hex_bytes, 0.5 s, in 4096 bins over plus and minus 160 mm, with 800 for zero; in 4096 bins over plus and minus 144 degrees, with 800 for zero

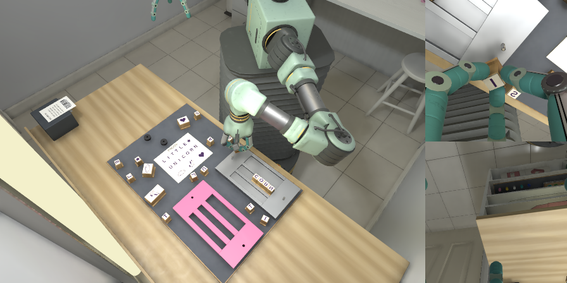R -181 646 1111, 0 100 0, 13 0 -99, 142, tips 0 -82 147, 71 41 147, -71 41 147. L 73 788 533, 0 100 -2, -93 -1 -37, 16, tips 0 14 145, 15 -8 146, -15 -7 147. Base. Camera 882, -1 82 57, 100 1 0

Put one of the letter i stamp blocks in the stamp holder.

800800800800800800000800800800800800800800800800AE870F8BA7F880CA83FEE800800800800800800800800800800800800
